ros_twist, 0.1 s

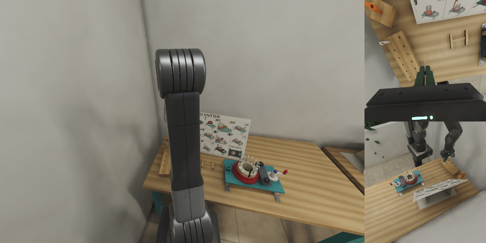R 462 59 1001, 0 1 -100, -24 -97 -1, 4. Base. Camera -81 9 1562, 82 8 -57, 10 -100 0

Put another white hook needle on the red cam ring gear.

twist: {linear: {x: -0.107, y: -0.206, z: 0.038}, angular: {x: 0.03, y: 0.00, z: -0.63}}
gripper: {position: 0.000}
cmd_vel: {linear: {x: 0.000, y: 0.000}, angular: {z: 0.00}}
